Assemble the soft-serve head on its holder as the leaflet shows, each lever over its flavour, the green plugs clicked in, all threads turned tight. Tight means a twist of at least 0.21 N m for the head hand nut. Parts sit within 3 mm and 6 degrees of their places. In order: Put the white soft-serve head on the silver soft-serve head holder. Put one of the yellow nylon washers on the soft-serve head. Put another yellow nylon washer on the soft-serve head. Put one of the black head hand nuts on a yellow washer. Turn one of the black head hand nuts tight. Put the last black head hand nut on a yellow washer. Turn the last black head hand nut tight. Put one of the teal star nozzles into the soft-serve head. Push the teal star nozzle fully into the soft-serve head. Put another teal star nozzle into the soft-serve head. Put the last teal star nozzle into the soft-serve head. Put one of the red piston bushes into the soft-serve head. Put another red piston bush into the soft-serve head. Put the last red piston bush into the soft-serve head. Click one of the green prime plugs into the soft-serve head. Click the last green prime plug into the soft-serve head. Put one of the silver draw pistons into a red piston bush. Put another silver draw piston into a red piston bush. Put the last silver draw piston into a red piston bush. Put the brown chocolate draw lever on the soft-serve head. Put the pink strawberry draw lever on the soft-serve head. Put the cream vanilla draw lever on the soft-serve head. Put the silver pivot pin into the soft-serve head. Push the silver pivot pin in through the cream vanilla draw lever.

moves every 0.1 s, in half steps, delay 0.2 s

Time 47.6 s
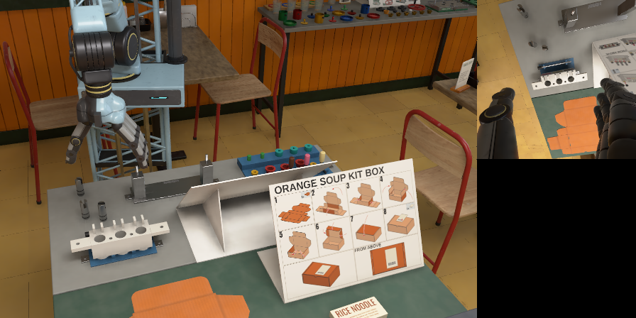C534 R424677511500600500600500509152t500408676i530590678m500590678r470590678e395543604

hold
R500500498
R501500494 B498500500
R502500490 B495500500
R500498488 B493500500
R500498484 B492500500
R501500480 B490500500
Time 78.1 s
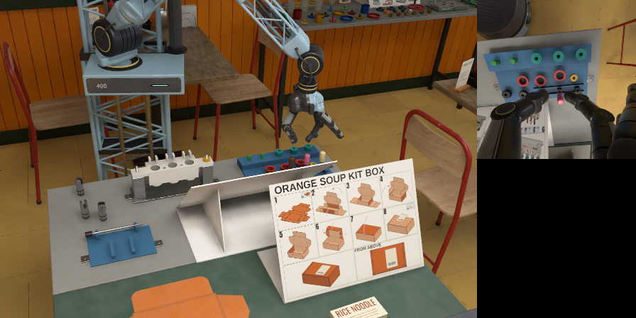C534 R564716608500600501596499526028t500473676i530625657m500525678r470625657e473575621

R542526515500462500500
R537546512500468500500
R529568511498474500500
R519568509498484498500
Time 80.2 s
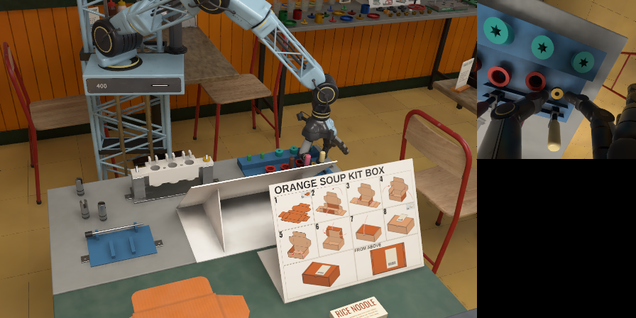C534 R576742611500600500581500558028t500473675i530625657m500524678r470625657e488597616

hold
hold
Rt500503499i500499501m500494498r500499501
R500508502t500512496i500494505m500481493r500494505
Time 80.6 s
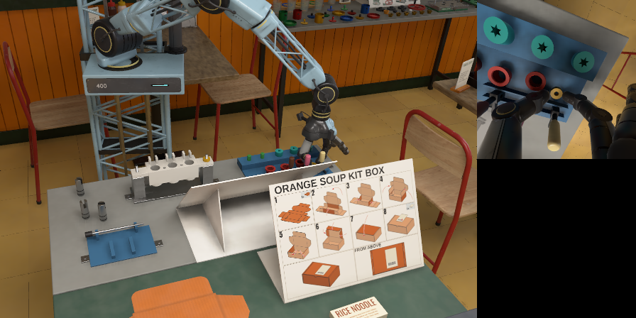C534 R576742611500600500581500558021t500475675i530625657m500520678r470625657e488597616

Rt500520492i500493506m500471486r500493506
Ri500492506m500475488r500492506
R498502500t500514495i500492506m500485494r500492506
R496486499t500507498i500492506r500492506
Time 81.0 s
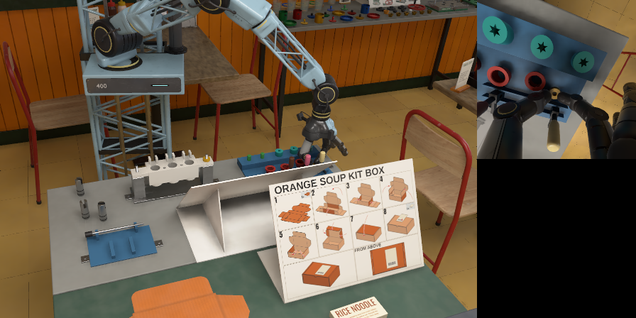C534 R576742611500600500581500558000t500484672i530618662m500508673r470618662e488597616

R496460499t500507498i500492505m500487494r500492505
R488424496t500509497i500492505m500486493r500492505
R477404492t500510496i500492505m500486493r500492505
R454410485t500511495i500493504m500485492r500493504
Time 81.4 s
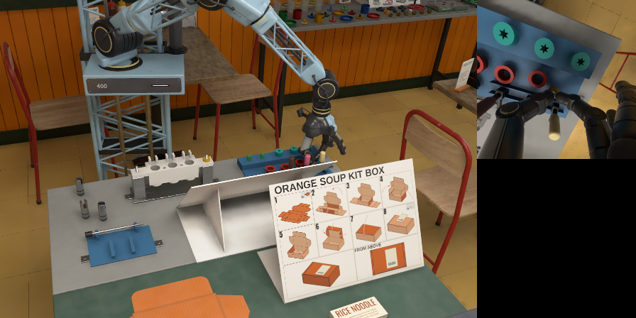C534 R575734611500600500581500558000t500483673i530608669m500507673r470608669e484591617

R433426477500502502500t500512495
R414448470t500512494i500496502m500483491r500496502
R404468467500500502500t500513494i500497502r500497502
R398482464499500504500t500514494i500497502m500481490r500497502
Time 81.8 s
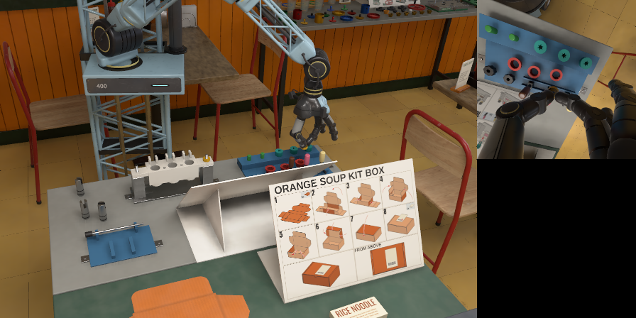C534 R562717607500600499582500558000t500483674i530601673m500507673r470602673e470576617

R396488464t500515493i500497501m500481489r500497501
R396490466i500497501m500480488r500497501
R396490464500500502500t500516492i500497501m500479488r500497501
R398490466499500504500
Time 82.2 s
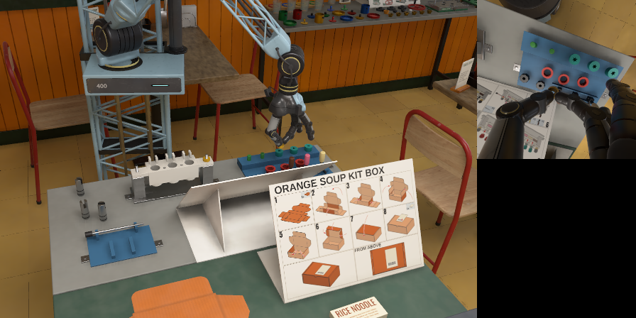C534 R540714599499600499582501558000t500483674i530597675m500507673r470597675e456566616

R398490466i500498501r500498501
R398488466
R398488464500500502500
R398490466499500504500
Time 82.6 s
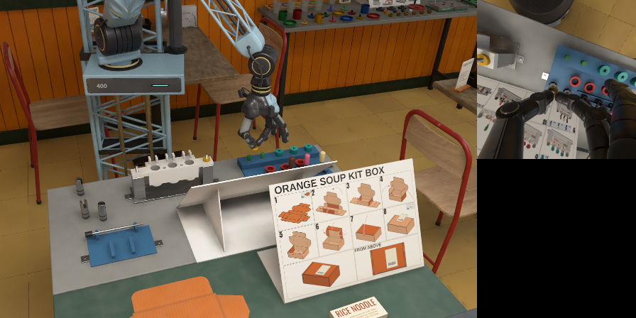C534 R518712591498600499582502558001t500483674i530595676m500507673r470596676e442559616

R398490466
R398490464
R398488464498500502500
R398490466497500504500
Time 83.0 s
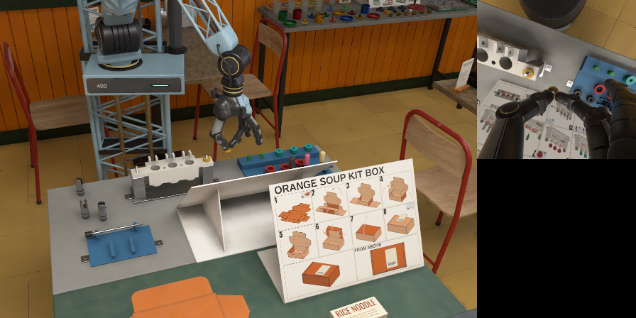C534 R496710583497600498581503558001t500483674i530595676m500507673r470595676e428553617

R398488466
R398490464
R398490466
R400490466
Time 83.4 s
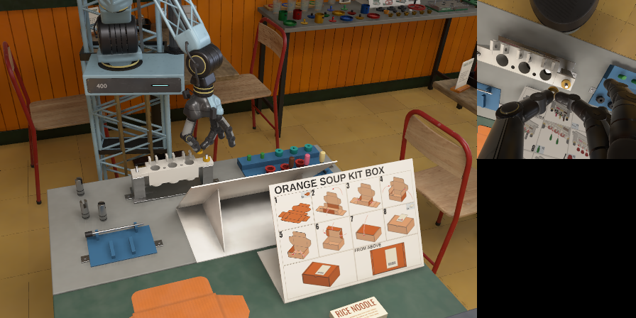C534 R474707576496600497581505558001t500483674i530595676m500507673r470595676e416548620

R398490466499500504500
R398488464497502504500
R400490466
R402500469
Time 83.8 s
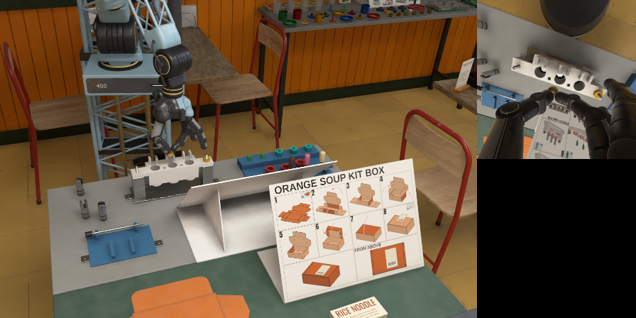C534 R452705568495600496581506558001t500483674i530595676m500507673r470595676e405545624

R412510468500500502500
R445524479
R477530492
R496524499
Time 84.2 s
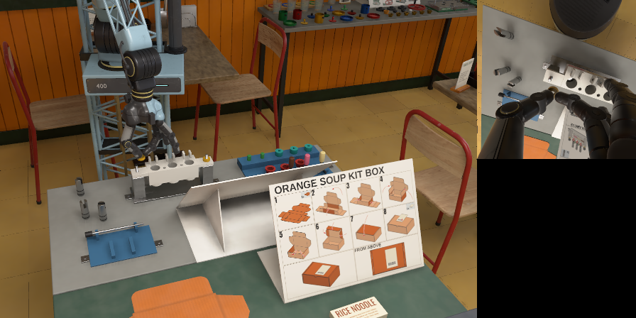C534 R434707562495600496582506558001t500483674i530595676m500507673r470595676e398545623

R500512500
R500504500
hold
hold
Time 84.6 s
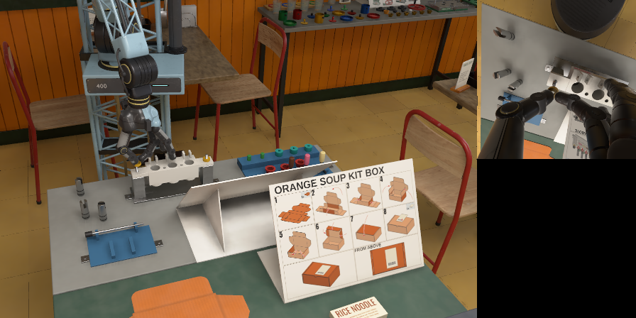C534 R433711562494600496582507557001t500483674i530595676m500507673r470595676e399547620

hold
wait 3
R500500502500500502500
R497502506
R495502509498500502500
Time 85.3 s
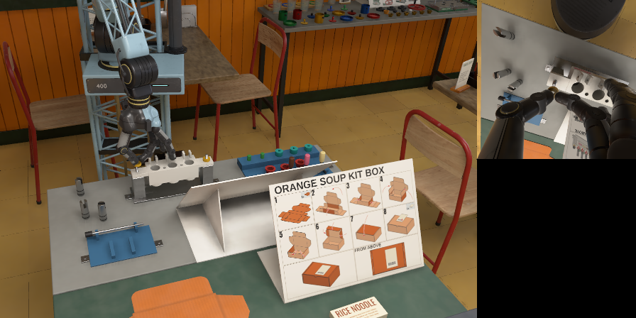C534 R433711562494600496581507558001t500483674i530595676m500507673r470595676e399547620

R492500511
R495504509
R498508502
R500512500
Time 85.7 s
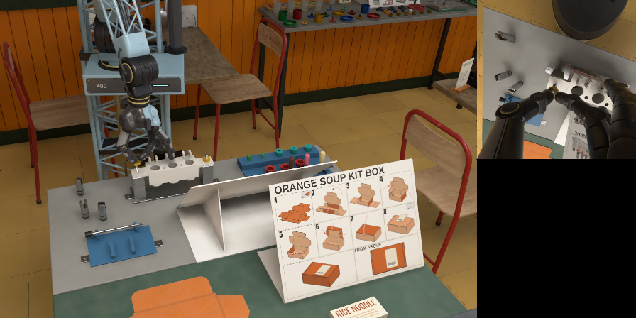C534 R432711564493600495581509557001t500483674i530595676m500507673r470595676e400546621

R502512500
R502510500
R500510500
R500510500
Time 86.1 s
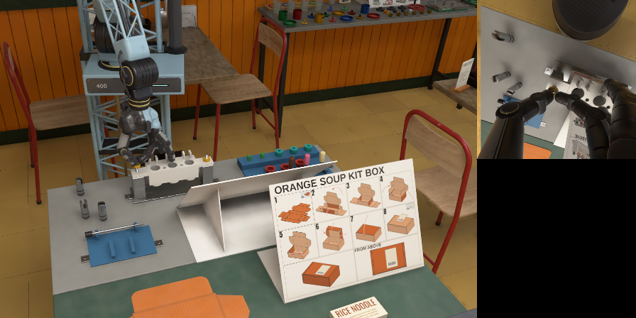C534 R432714564493600495581509558001t500483674i530595676m500507673r470595676e400547619

hold
R500502500
hold
hold
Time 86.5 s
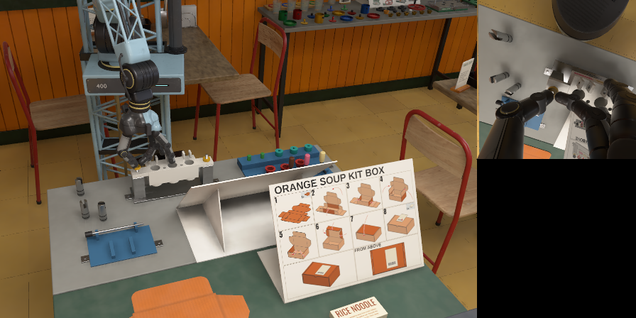C534 R432715564493600495581509557001t500483674i530595676m500507673r470595676e401548618

Ri500501500m500480488
Rt500510496i500510495m500489495r500510495
R500494500t500501500i500520489m500504502r500520489
R502472500500502500500t500496502i500524485m500512504r500522486
R508456503500510500500t500494503i500520485m500515505r500518487
R517460505498522500500t500490502i500510492m500515503r500513490
R526476504498532498500t500490501i500505495m500512501
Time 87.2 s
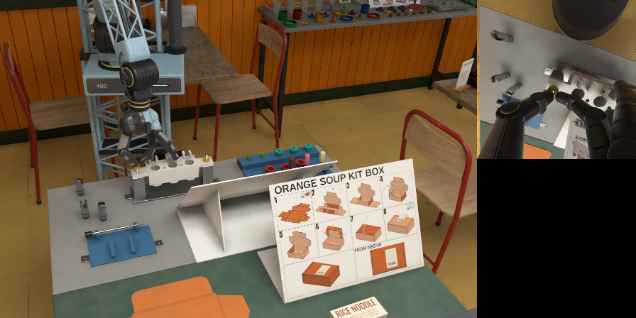C534 R433711564493600495582509556008t500482674i530617664m500513676r470615665e400546622

R530490505498538498500t500492500
R529498507498538498500m500504500
R531502507498538498500
R531502507498536498500i500503497
